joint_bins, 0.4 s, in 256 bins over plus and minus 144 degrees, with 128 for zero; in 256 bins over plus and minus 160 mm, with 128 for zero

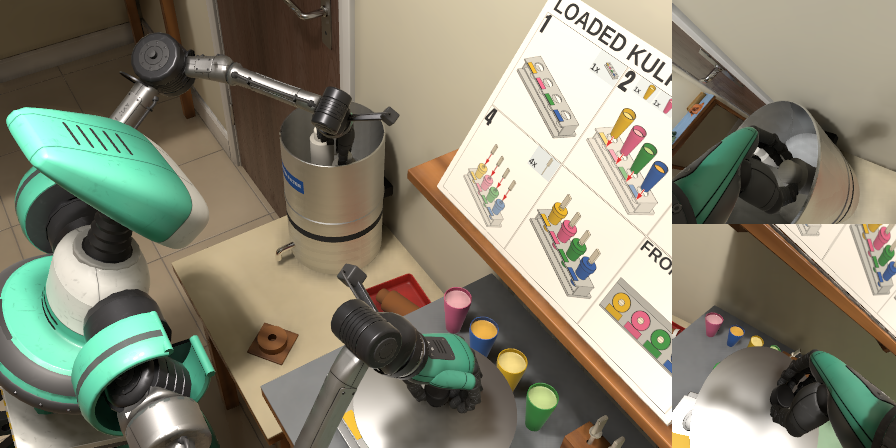R joints 141 90 -67 104 -92 105 -159, 456 -461 1024, 1 0 -100, 99 -16 0, 25, tips 15 26 124, 21 66 125, 4 67 125, -12 61 122, -28 63 109. L joints 150 21 -114 85 90 -101 113, 634 131 894, 0 0 -100, -50 -86 0, 31, tips 15 -23 124, 23 -69 125, 6 -69 125, -10 -42 62, -21 -39 56. Torso joints 60. Base. Camera 113 -866 1887, 31 61 -73, 88 -47 -2

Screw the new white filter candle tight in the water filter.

128 128 128 128 128 128 128 26 128 128 128 128 128 128 128 128 128 128 128 128 128 128 128 128 128 128 128 128 128 128 84 128 128 128 128 128 128 128 128 128 128 128 130 128 128 128 128 128 128 128
